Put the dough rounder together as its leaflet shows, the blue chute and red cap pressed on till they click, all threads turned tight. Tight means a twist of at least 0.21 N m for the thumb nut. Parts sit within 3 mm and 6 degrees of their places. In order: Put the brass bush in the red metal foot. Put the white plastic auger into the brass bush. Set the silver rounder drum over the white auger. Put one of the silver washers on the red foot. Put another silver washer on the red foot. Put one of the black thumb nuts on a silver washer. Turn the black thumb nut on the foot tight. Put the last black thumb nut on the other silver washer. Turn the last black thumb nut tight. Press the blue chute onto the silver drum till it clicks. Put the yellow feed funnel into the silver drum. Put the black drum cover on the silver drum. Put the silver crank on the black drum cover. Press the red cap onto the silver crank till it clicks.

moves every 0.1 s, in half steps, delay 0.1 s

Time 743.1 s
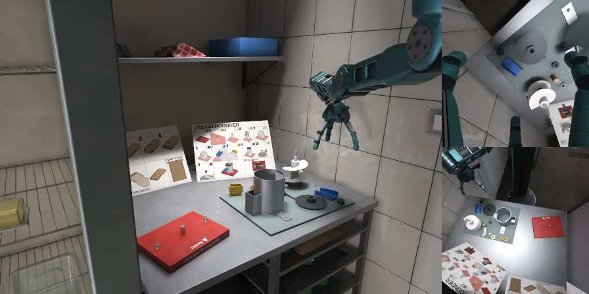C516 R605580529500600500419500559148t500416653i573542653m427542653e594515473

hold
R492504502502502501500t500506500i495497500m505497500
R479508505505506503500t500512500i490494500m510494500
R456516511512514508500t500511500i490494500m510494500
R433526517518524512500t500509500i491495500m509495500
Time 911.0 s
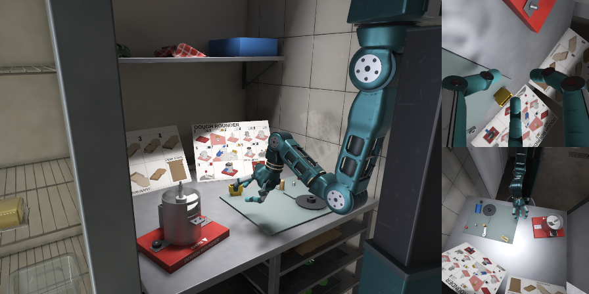C516 R520618502436567538444426537050t500467652i529517652m471517652e581590436

R570520527525444463500
R574518529518442462500
R578516529514442462500
R585514530510442461500
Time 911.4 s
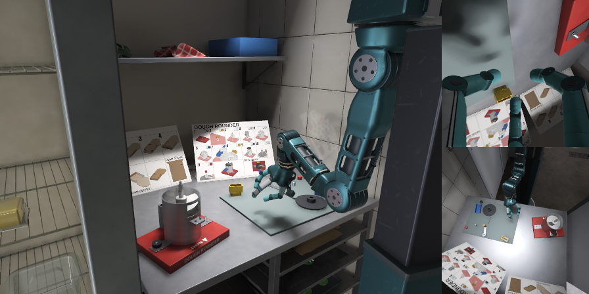C516 R536622508443579522419442498050t500467652i529517652m471517652e582589439

R592512533508442460500
R601510534502442462500
R610510534500442462500
R618508537496444465500
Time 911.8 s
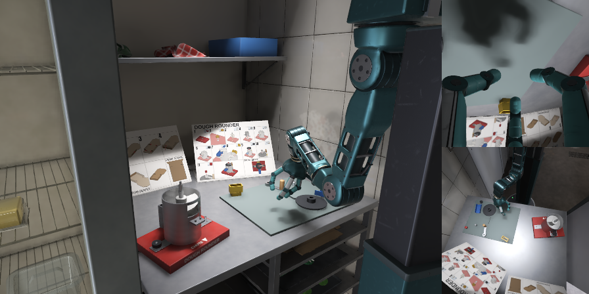C516 R559625514462592503415466459050t500467652i529517652m471517652e582588446

R624508538495448469500
R627506538494452475500
R628504536495458481500
R628504536498462485500
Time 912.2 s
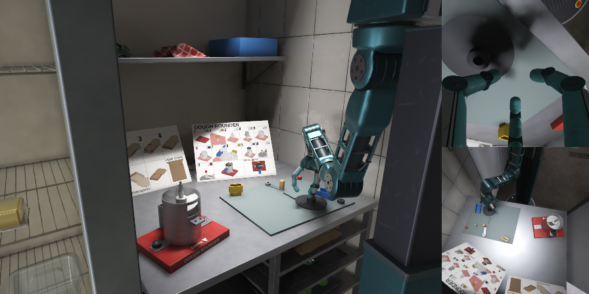C516 R587627522481597488429478433050t500467652i529517652m471517652e587586454

R629504534500466488500
R626504532505470491500
R616506529509474494500
R585512521508482495500
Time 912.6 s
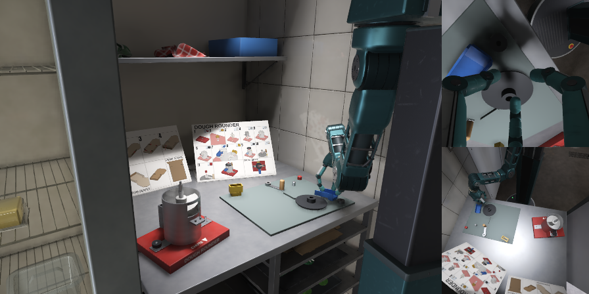C516 R614628529491599487445484418050t500467652i529517652m471517652e595584460

R550516514504490498500
R520510505
R504504500
hold
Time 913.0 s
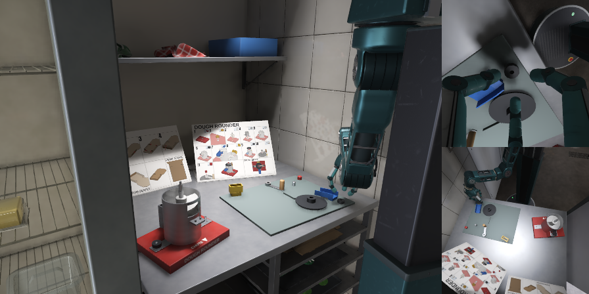C516 R621630530492599488449485415050t500467652i529517652m471517652e598583461

hold
hold
hold
R497520501501500498500t500504500i496498500m504498500
R497542501
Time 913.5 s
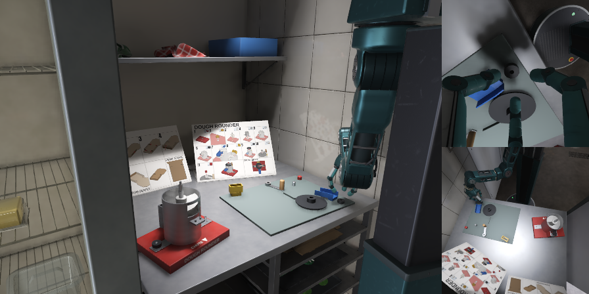C516 R621630531492599488449486415050t500467652i529517652m471517652e597583460

R497548501t500504500
R499542502t500504500i496498500m504498500
R500528500t500504500m504498500
R500514500t500504500i496498500m504498500
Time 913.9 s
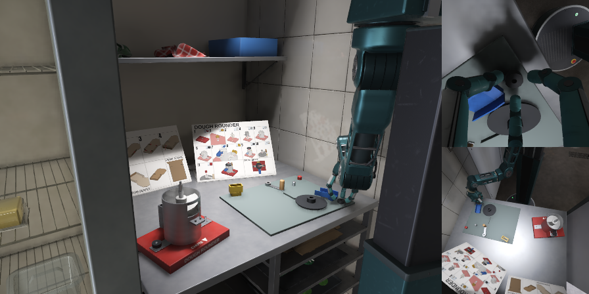C516 R620640531493599488449486415039t500473652i524514652m476514652e597584459

Rt500504500i496498500m504498500
R500500500t500504500i496498500m504498500
Rt500504500i496498500m504498500
Rt500504500i496498500m504498500
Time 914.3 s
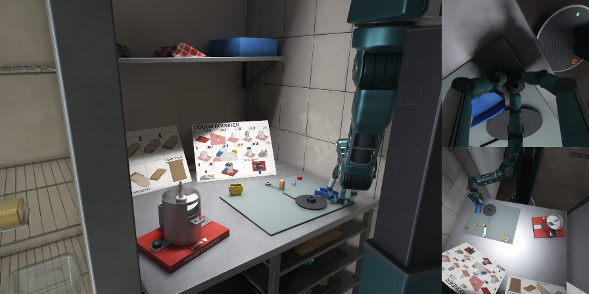C516 R620641531493599488449486415028t500478652i520511652m480511652e597584459

Rt500501500i496498500m504498500
Rt500502499i497498498m503498498
Rt500505498i493496496m507496496
Rt500508496i490494494m511494494
Ri490494495m510494495
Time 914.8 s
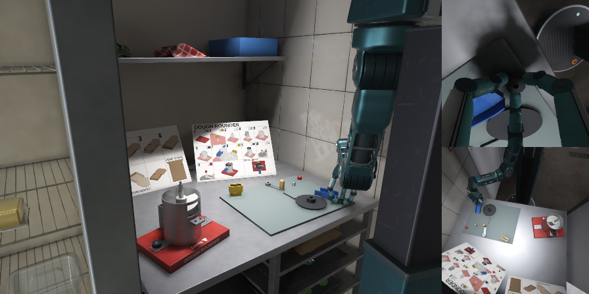C516 R620641531493599488449486415025t500479652i518510652m482510652e597584459

hold
R498498499
R491484495498504499500
R478468489496510500500
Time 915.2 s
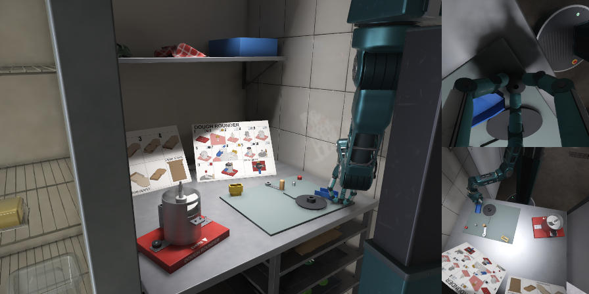C516 R620641530493599488448486416024t500480651i518510651m482510652e597584459

R444464473491522499500
R410466459488532497500
R386468456489536495500
R376472462491534495500
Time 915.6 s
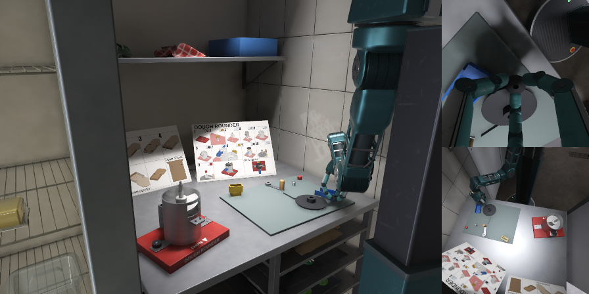C516 R606633524492598484434483427024t500480651i518510651m482510652e590585456

R371478466495528497500
R369484472499522497500
R367490475501514498500
R367492475500508500500
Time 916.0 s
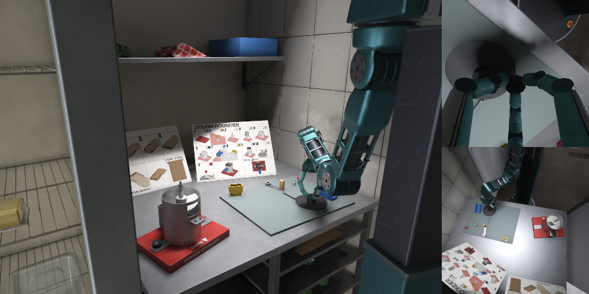C516 R579629517492598484420484441024t500480651i518510651m482510652e581586454

R366494474502502501500
R366496474
R367496473502496501500
R369494469502492501500
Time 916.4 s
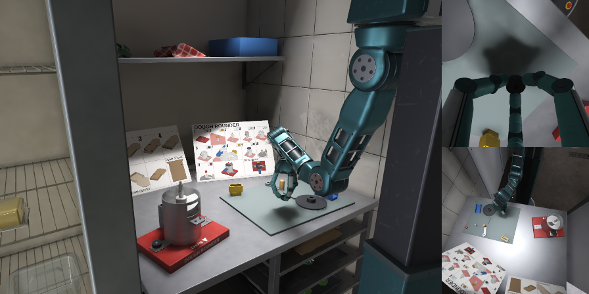C516 R550627512493599486419486442024t500480651i518510651m482510652e571584455

R371492466501488503500
R372492464501488503500
R372490460501488503500
R372488457502488504500
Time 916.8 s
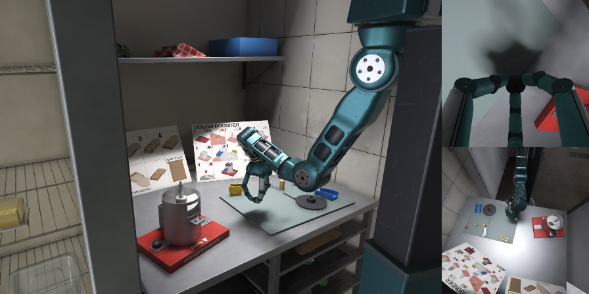C516 R522626504494599487424486436024t500480651i518510651m482510652e557580455

R374484454502488504500
R378482451502488504500
R384482448502490504500
R393484449504494505500
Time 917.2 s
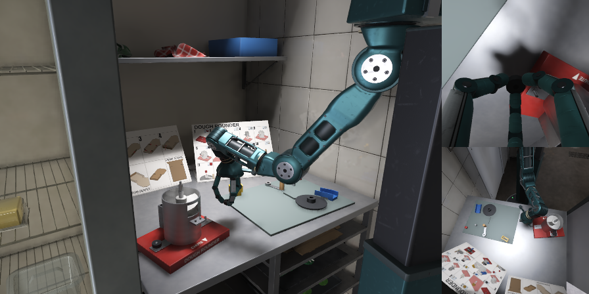C516 R496623494493599488431487429024t500480651i518510651m482510652e541572454

R426498464504496505500
R462512482502498504500
R487512494
hold
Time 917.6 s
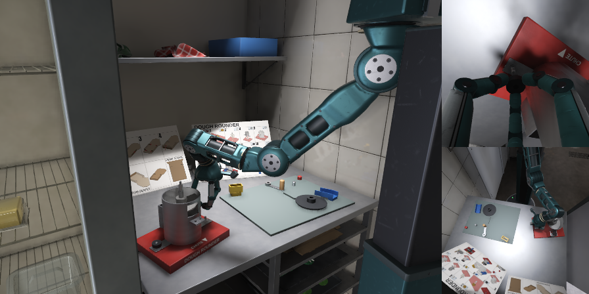C516 R482623487491599490433487427024t500480651i518510651m482510652e535567452

hold
hold
hold
R500514500
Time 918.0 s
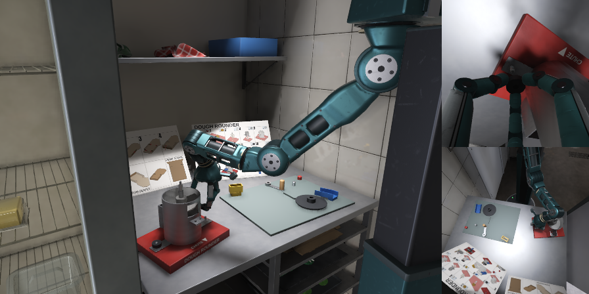C516 R482623487491599490433486427024t500480651i518510651m482510652e535567452

R501528503
R502530501
R500524500
R502516501
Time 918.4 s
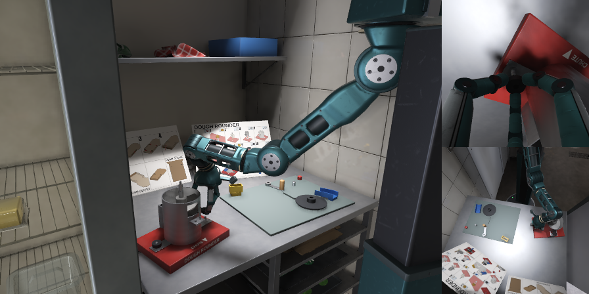C516 R482628487491599490433486427024t500480651i518510651m482510652e535567452

R501508503
R502504501
R500502496
R498500496
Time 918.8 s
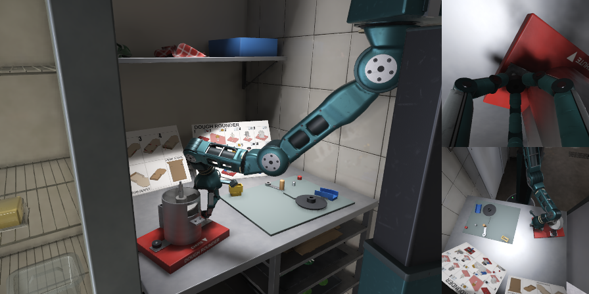C516 R482630488491599490433486427024t500480651i518510651m482510652e535568452

hold
R496500502
R500502504i491495496m510493495
R502502504
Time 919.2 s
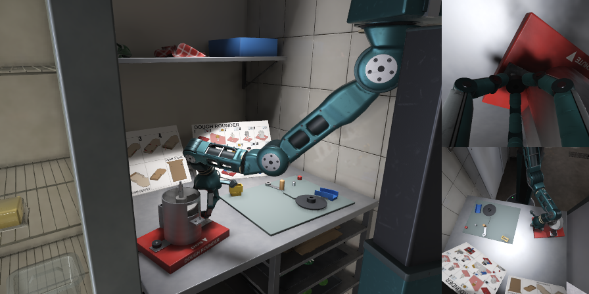C516 R481630487491599490433486427024t500480651i518510651m482510652e534567452

R504502500
R503504499
R501506498
R498506499
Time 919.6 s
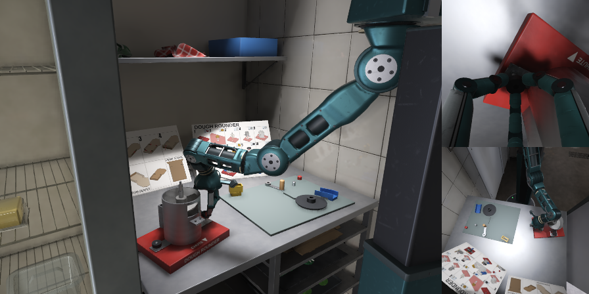C516 R482631488491599490433486427024t500480651i518510651m482510652e535567452

R498508499
R500508500
R500506500
R500504500
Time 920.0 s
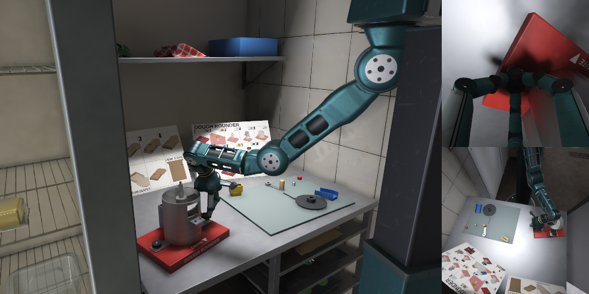C516 R482632487491599490433486427024t500480651i518510651m482510652e535567452

Rm510493495
Rm510493495
Rm510493495
Rt500505498i493496497m507495496
Rt500502499i498499499m503498499
Rt500499500i501500500m499500500
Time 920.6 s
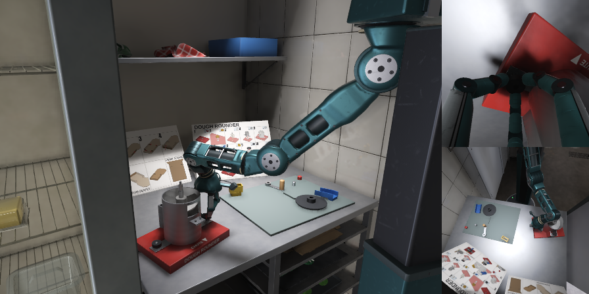C516 R482633487491599490433486427025t500480651i518510652m482510652e535567452

Rt500499500i501501500m499501500
Rt500498500i501501500m498501500
Rt500498500i502501500m498501500
Rt500496500i503502500m497502500
Rt500497500m497502500
Rt500497500i503502500m497502500
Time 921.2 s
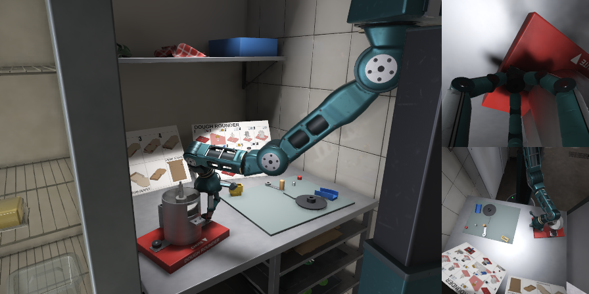C516 R482633487491599490433486427033t500475652i521512652m479512652e534567452

hold
Rt500498500
Rt500499501
R502500501t500499501
R504502505m499500500
R509506508
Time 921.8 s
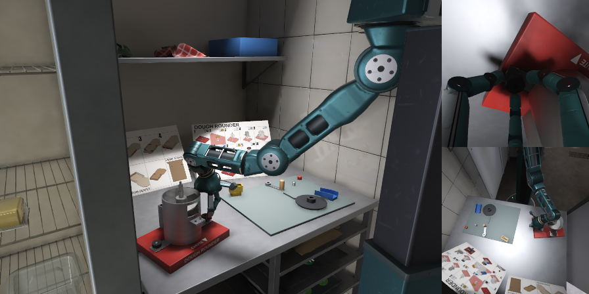C516 R482633488491599490433486427039t500472653i524514652m476514652e535567452

R511508509
R509508505
R503504480
R502502459
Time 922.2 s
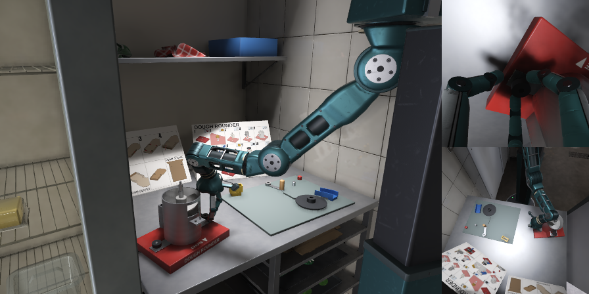C516 R484634489491599490433486427039t500472653i524514652m476514652e536569452

R510500480
R525500517
R535500538
R538500542m506496499
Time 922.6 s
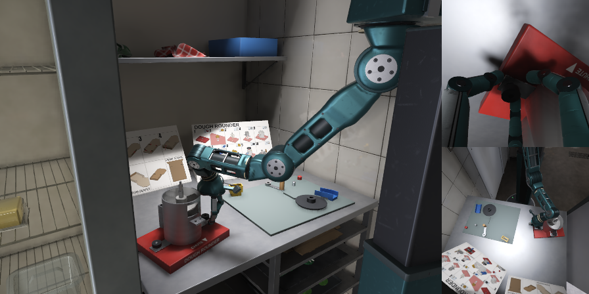C516 R486634487490599490433486427045t500472653i524514652m469518654e540572451

R507502546m511494498
R471502543m511494498
R457496513m504498499
R460498478m499500500
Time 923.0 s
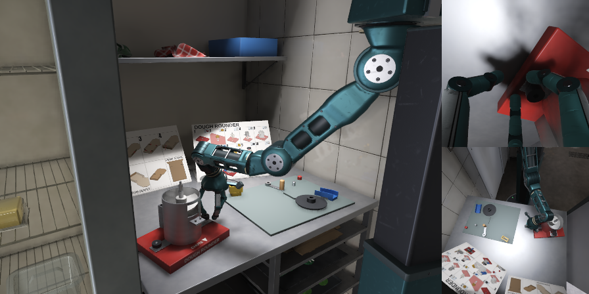C516 R485635496491599490433486427038t500472653i524514652m477513652e534565457

R458500461i501501501
R452496459m498501500
R485500456
R529504457i496498499
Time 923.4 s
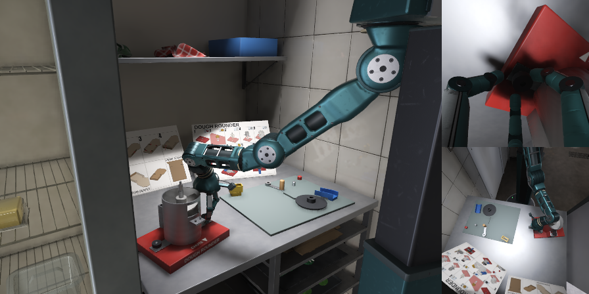C516 R478634488491599490433486427041t500472653i526515653m476514652e532564453

R548502487i499499499
R544498515
R540496534
R537500539m506497498
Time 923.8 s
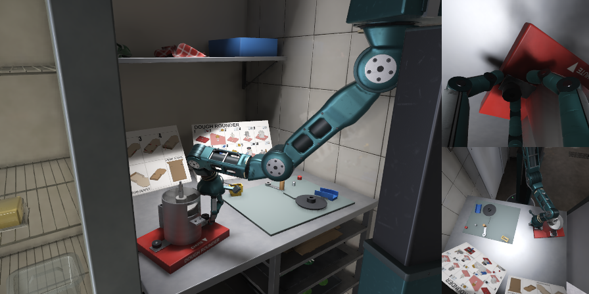C516 R486634487490599490433486427046t500472653i524514652m468518654e540571451

R505502545m511494497
R470502545m512493497
R458498514m504497499
R464498478m500500501
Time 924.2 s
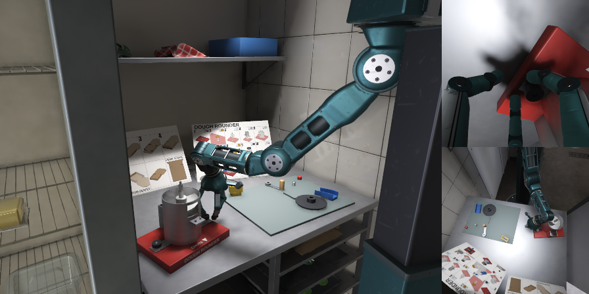C516 R485635496491599490433486427039t500472653i524514652m477513652e534565457

R459498459m498501501
R452498457i501500501
R482500456
R529504457i496498500
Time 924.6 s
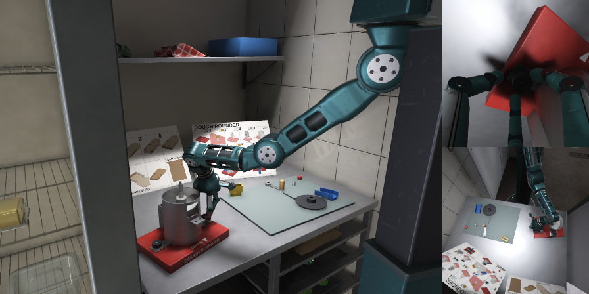C516 R478634488491599490433486427041t500472653i526515653m476514653e532564453

R549502485i499499500
R547498515t500502499
R540496534
R535500538m506497498
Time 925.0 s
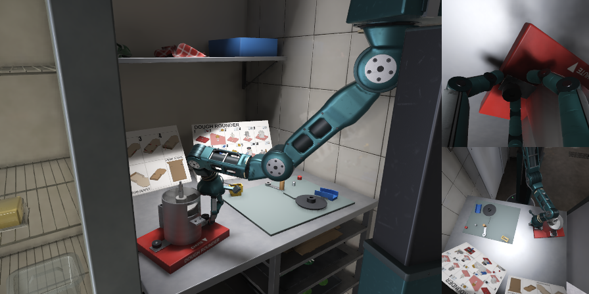C516 R486634487490599490433486427046t500472652i524514653m468519655e540571451

R505502545m511493496
R472502546m512493496
R460498515m504497499
R463498475m500500501
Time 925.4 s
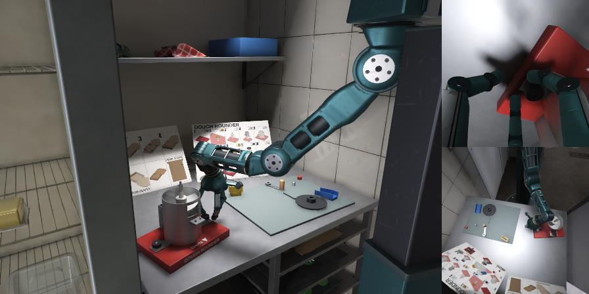C516 R485635496491599490433486427038t500472652i525514653m477513651e534565457

R459498459m498501501
R450496458
R482500456
R529504457i496498499
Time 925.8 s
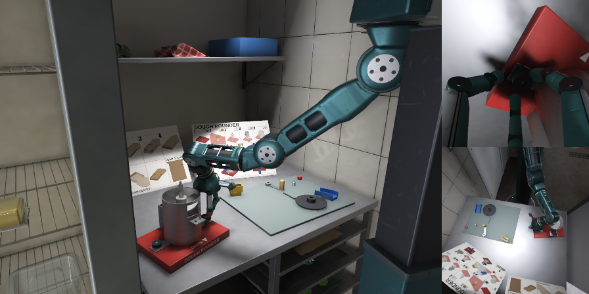C516 R478634488491599490433486427041t500472652i526515653m476514652e531564453

R552502485
R547500515i499500500
R539498533
R535500538
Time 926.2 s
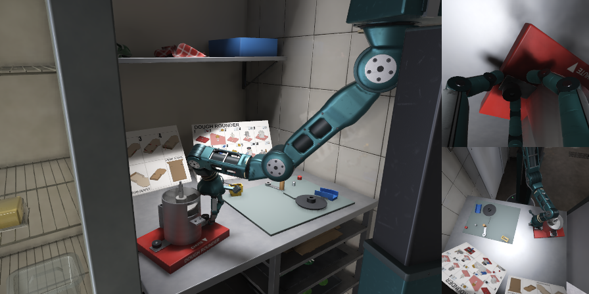C516 R486634487490599490433486427046t500472652i524514653m468519655e539571451

R505502545m511494497
R472502546m511493497
R460498515m504497499
R465498476m499500500
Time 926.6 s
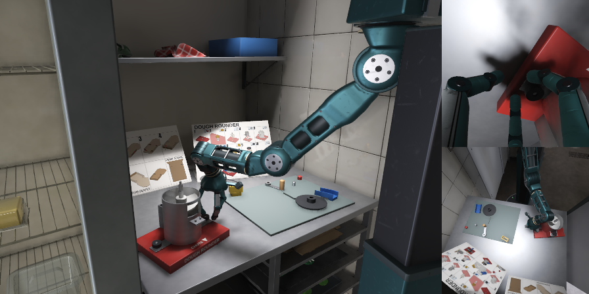C516 R485635496491599490433486427039t500472652i524514653m477513652e534565457

R459498459
R452496457
R482500456
R527504456
